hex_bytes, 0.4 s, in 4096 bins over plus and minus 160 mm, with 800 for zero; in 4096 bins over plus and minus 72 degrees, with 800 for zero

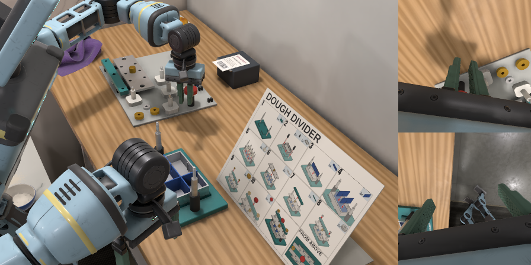R -97 731 593, 0 100 0, -65 0 -76, 110. L -50 859 1278, 0 100 -2, -97 0 24, 16. Base. Camera 1789, -1 61 79, 100 1 0

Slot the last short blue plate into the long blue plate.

80080080080080080000036D88A8388027F367ADAA800800800
